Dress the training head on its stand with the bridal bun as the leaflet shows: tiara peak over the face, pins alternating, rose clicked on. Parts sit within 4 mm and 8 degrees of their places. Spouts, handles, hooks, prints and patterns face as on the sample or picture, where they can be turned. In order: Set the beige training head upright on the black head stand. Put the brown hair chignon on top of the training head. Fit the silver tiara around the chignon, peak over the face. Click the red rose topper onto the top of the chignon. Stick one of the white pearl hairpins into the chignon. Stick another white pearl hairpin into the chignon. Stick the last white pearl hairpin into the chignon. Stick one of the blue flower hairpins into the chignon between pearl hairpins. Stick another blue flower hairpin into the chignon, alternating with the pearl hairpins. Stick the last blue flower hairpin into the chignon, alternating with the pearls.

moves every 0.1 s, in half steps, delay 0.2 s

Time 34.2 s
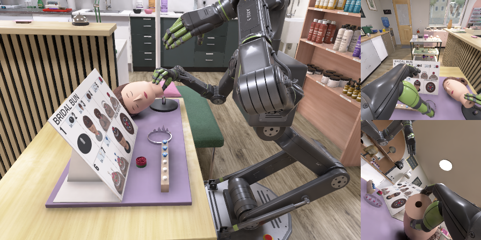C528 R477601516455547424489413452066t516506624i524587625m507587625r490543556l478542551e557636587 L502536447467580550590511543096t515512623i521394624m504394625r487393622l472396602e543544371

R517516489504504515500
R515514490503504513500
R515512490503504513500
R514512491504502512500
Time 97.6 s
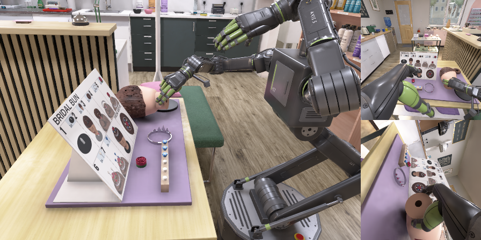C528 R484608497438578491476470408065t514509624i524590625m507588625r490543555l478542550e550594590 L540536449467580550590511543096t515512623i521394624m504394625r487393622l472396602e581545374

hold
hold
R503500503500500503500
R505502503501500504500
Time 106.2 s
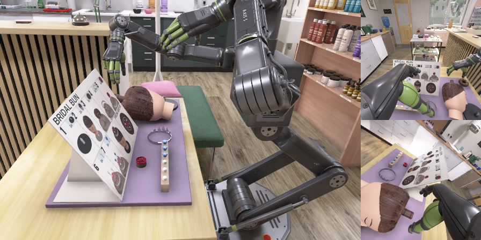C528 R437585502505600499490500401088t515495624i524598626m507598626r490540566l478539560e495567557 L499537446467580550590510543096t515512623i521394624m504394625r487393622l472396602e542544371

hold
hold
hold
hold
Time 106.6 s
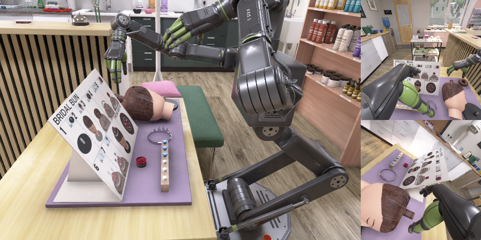C528 R439584502505600499490500401088t515495624i524598626m507598626r490540566l478539560e496567557 L501536446466580550590511543096t515512623i521394624m504394625r487393622l472396602e542544371

hold
hold
Rt500501500m500499500
R501502502t500512500i500489500m500489500
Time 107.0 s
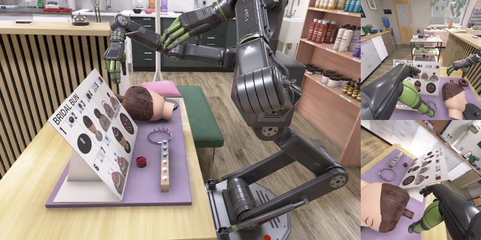C528 R438584502505600499490500401088t515495624i524598626m507598626r490540566l478539560e496567557 L500536446467580550590511543096t515512623i521394624m504394625r487393622l472396602e542544371

R501506502
R500514503t500511500i500490500m500489500
R498520504t500510500i500490500m500488500
R498526504t500506500i500494500m500493500
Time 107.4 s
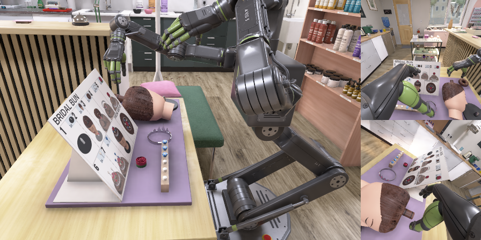C528 R438585502505600499490500401071t515504625i524590626m507590626r490540566l478539560e496567557 L500536446467580550590511543096t515512623i521394624m504394625r487393622l472396602e542544371

R498532504500498500500t500509499m500496499r500500499l500500499
R498536504t500502500i500497500m500496500r500500501l501500500
R498536501t500503500i500496500
R501538502t500510499i499493499m500494499r499500500l501500500
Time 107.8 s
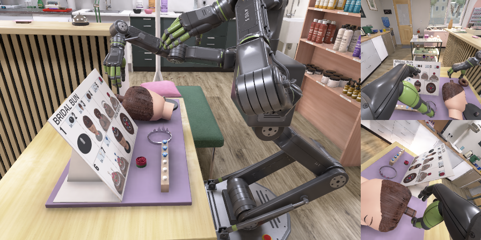C528 R437591503505600499491500400053t515513625i524582626m507581625r490540566l478539559e496571558 L500536446467580550590511543096t515512623i521394624m504394625r487393622l472396602e542544371

R501536502t502527494i499486497m499487496r500500497l500500498
R501536502t499500500i500499500m500501500r500499500l499500500
R501534502t499492501m500504501r500500501l500500501
R501530502i501507501
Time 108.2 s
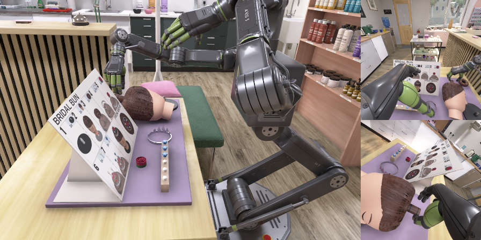C528 R437600503505600499491500400034t516524623i523574625m506573624r490540565l479539559e496576559 L500536446467580550590511543096t515512623i521394624m504394625r487393622l472396602e542544371

R501524502
R501516502i500501500
R501508502
hold
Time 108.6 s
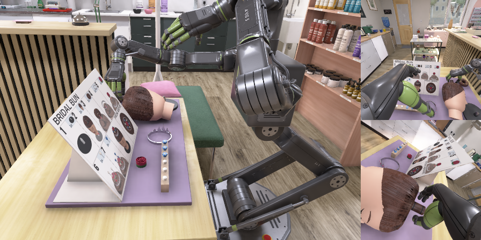C528 R437607503505600499491500400045t515517624i524577625m506577625r490540566l479539560e496580560 L500536446467580550590511543096t515512623i521394624m504394625r487393622l472396602e542544371

hold
hold
R501500502t500505500i500495500m500495500
R501502502
Rt500505500i500495500
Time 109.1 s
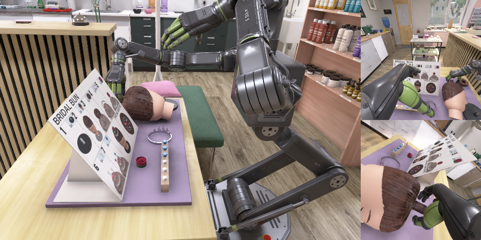C528 R437608503505600499491500400046t515516624i524577625m506577625r490540566l479539560e496581560 L500536446467580550590511543096t515512623i521394624m504394625r487393622l472396602e542544371

R503500500t500504500i500495500m500495500
Rt500504500i500495500
Rt500504500i500495500m500496500
R501498502t500504500i500495500m500495500
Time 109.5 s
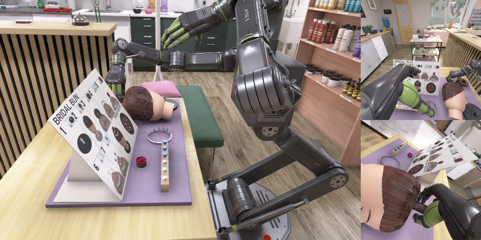C528 R437609503505600499491500400033t515522624i524570625m506571625r490540566l479539560e497582560 L500536446467580550590511543096t515512623i521394624m504394625r487393622l472396602e542544371

Rt500504500i500497500
Rt500504500i500500499m500495500
Rt500505500i500501500m500495500
Rt500501500i500498500m500499500
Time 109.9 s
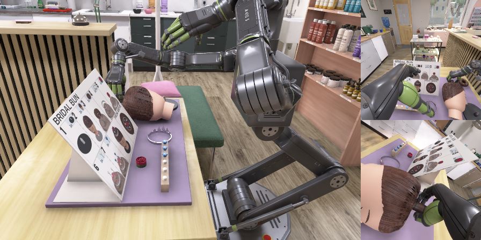C528 R437609503505600499491500400025t515526625i524566626m506566625r490540566l479539560e497582560 L500536446467580550590511543096t515512623i521394624m504394625r487393622l472396602e542544371

Rt501516495i499491498m500494497r500500498l500500498
Rt503530488i498483495m499487493r500500497
Rt505539481i497480492m499482490l501500497
Rt505538482m499482491r500500497l501501497
Ri497479492m499481491r500500497
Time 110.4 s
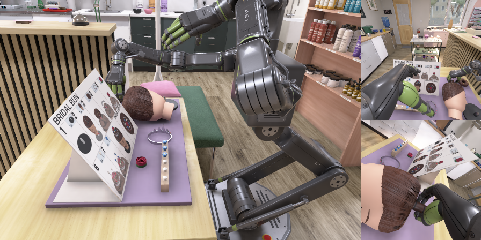C528 R437609503505600499491500400021t515529624i524565625m506564625r490540565l478539558e497582560 L500536446467580550590511543096t515512623i521394624m504394625r487393622l472396602e542544371

Rl501501498
R506494501498500501500r500500497l500500498
R506490501500500503500
R508486501499500506500r500501497l500500498
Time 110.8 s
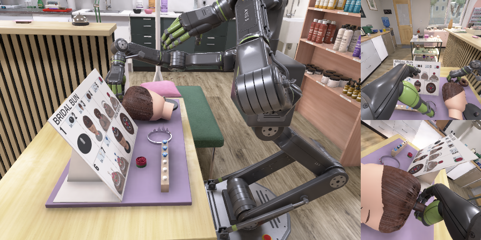C528 R437609503505600499491500400019t515530624i524565625m506564624r490540561l479540555e497582560 L500536446467580550590511543096t515512623i521394624m504394625r487393622l472396602e542544371

R510480500500500510500
R514474499502500512500r500501498l500501498
R516468500501500514500e505490525
R513466500501500514500
